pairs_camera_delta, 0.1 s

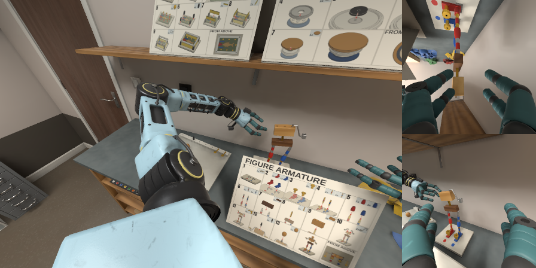R 513 94 387, -10 -55 83, 100 -6 8, 112, tips 19 -66 131, 19 66 131, -19 66 131, -19 -66 131. L 285 -34 651, 88 41 22, 11 -65 75, 50, tips 19 33 131, 19 -33 131, -19 -33 131, -19 33 131. Base. Head 72 38. Camera 652, 0 -78 -62

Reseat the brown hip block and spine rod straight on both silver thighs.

R: position x=+0 y=+0 z=+0 thumb thumb_x=+0 thumb_y=+0 thumb_z=+0 index index_x=+0 index_y=+0 index_z=+0 middle middle_x=+0 middle_y=+0 middle_z=+0 ring ring_x=+0 ring_y=+0 ring_z=+0 | L: position x=+8 y=+8 z=-7 rotation rx=-0.1 ry=+8.7 rz=+5.4 thumb thumb_x=+0 thumb_y=-1 thumb_z=+0 index index_x=+0 index_y=+0 index_z=+0 middle middle_x=+0 middle_y=+0 middle_z=+0 ring ring_x=+0 ring_y=+0 ring_z=+0 | base forward=+0 left=+0 turn_left=+0.0
